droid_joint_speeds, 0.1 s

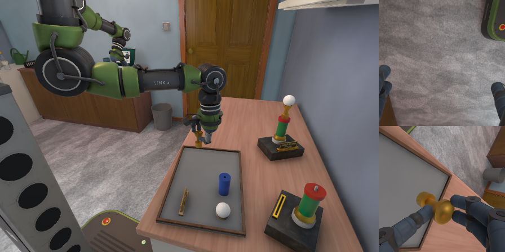R joints 48 -16 103 -5 -86 -99, 311 -374 158, 37 43 -82, 52 64 57, 21, tips 0 -19 145, 12 19 147, -12 20 147. L joints 7 51 19 -4 -110 -7, 631 292 222, 0 0 -100, -100 0 0, 126, tips 0 75 145, 12 -74 147, -12 -74 147. Torso joints 803. Base. Camera -232 -612 535, 77 39 -50, 44 -90 -2

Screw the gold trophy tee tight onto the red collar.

[0.60, 0.33, -0.14, 0.05, -0.14, -0.53, 0.95, 0.000, 0.000, 0.000, 0.000, 0.000, 0.000, 0.000, 0.000, 0.000, 0.00, -0.02, 0.03, 0.00, -0.02, 0.00, 0.00, 0.000, 0.000, 0.000, 0.000, 0.000, 0.000, 0.000, 0.000, 0.000, 0.000, 0.000, 0.000, 0.00]
